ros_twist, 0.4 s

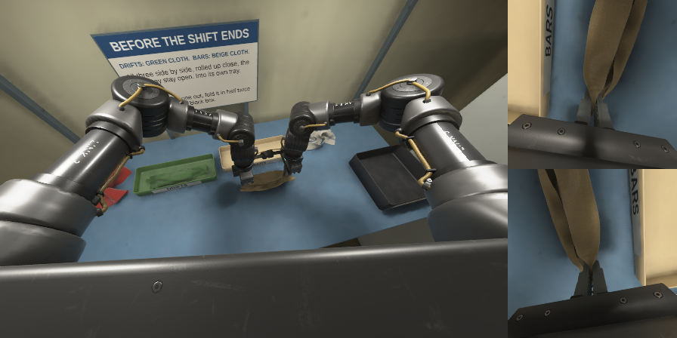R 501 -164 40, 0 0 -100, 98 19 0, 4. L 465 15 41, 0 0 -100, -98 -19 0, 7. Base. Head -3 57. Camera 125 -4 670, 54 -3 -84, -5 -100 0

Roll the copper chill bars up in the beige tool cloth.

right_twist: {linear: {x: 0.000, y: 0.000, z: 0.000}, angular: {x: 0.00, y: 0.00, z: 0.00}}
right_gripper: {position: 0.001}
left_twist: {linear: {x: 0.000, y: 0.000, z: 0.000}, angular: {x: 0.00, y: 0.00, z: 0.00}}
left_gripper: {position: 0.008}
cmd_vel: {linear: {x: 0.018, y: 0.000}, angular: {z: 0.006}}
head: {pan: 0.00, tilt: 0.00}
